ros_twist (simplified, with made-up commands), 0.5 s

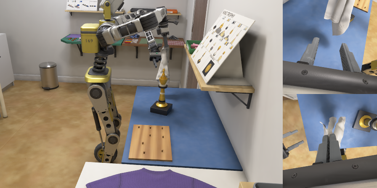R 422 -86 375, 21 0 -98, 2 -100 0, 2. L 406 75 185, 17 -87 -47, -98 -19 0, 44. Base. Camera 204 -1715 751, 4 91 -41, 100 -3 2

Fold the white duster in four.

right_twist: {linear: {x: 0.000, y: 0.000, z: 0.000}, angular: {x: 0.00, y: 0.00, z: 0.00}}
right_gripper: {position: 0.000}
left_twist: {linear: {x: 0.000, y: 0.000, z: 0.000}, angular: {x: 0.00, y: 0.00, z: 0.00}}
left_gripper: {position: 0.044}
cmd_vel: {linear: {x: 0.000, y: 0.000}, angular: {z: 0.000}}
